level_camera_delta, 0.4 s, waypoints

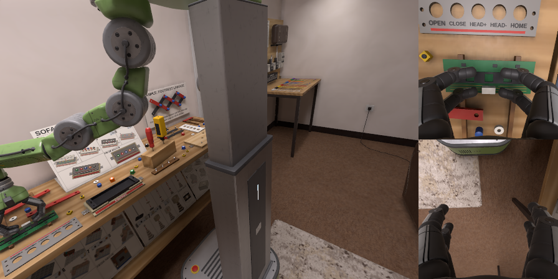R 234 705 1008, 1 100 0, -78 1 63, 126, tips 18 -74 147, 18 74 147, -18 74 147, -18 -74 147. L -672 487 457, 17 98 -13, -62 0 -79, 34, tips 18 25 131, 18 -25 131, -18 -25 131, -18 25 131. Base. Camera 1330, -4 43 90, 100 9 0

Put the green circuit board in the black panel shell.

R500500500500500500500i500500500m500500500r500500500 L498508499500500500499t500500500i500500500m500500500r500499500 B500500500
